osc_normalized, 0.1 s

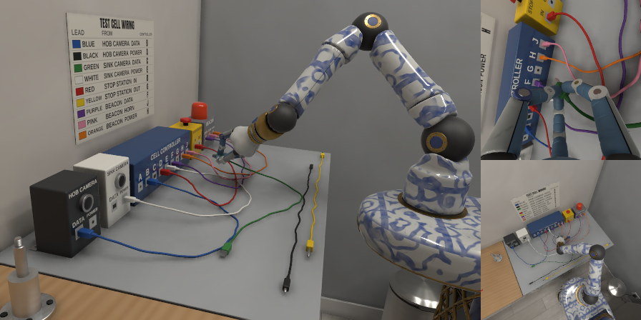R 632 -55 84, 72 -34 -61, -55 25 -80, 6, tips 0 -8 142, 13 3 143, -12 3 143. Base. Camera 317 974 433, 23 -92 -32, -96 -26 7

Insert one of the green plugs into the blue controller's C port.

[0.046, 0.143, -0.008, -0.002, -0.020, 0.115, 0.73, 0.000, 0.000, 0.000, 0.000, 0.000, 0.000, 0.000, 0.000, 0.000, 0.000, 0.000, 0.000]
